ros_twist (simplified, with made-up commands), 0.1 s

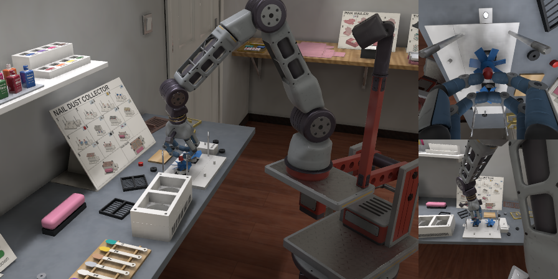R 718 -225 853, -21 -14 -97, 55 -84 0, 12, tips 18 -14 131, 18 14 131, -18 5 130, -18 -7 130. Base. Camera 1489 954 1530, -55 -73 -40, -80 60 0

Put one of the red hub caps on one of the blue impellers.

twist: {linear: {x: -0.001, y: -0.006, z: -0.024}, angular: {x: 0.00, y: 0.00, z: 0.00}}
gripper: {position: 0.000}
thumb: {thumb_x: 0.000, thumb_y: 0.000, thumb_z: 0.000}
index: {index_x: 0.000, index_y: 0.000, index_z: 0.000}
middle: {middle_x: 0.000, middle_y: 0.000, middle_z: 0.000}
ring: {ring_x: 0.000, ring_y: 0.000, ring_z: 0.000}
cmd_vel: {linear: {x: 0.000, y: 0.000}, angular: {z: 0.00}}
